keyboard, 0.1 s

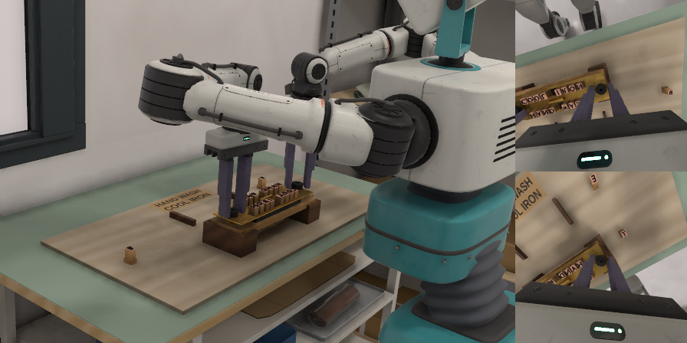R 132 524 1476, 0 100 0, 98 0 20, 32. L -9 523 1289, 0 100 0, -69 0 -72, 32. Base. Camera 615, 3 32 95, 100 -8 0

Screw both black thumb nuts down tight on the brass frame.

R> q13 L> q13
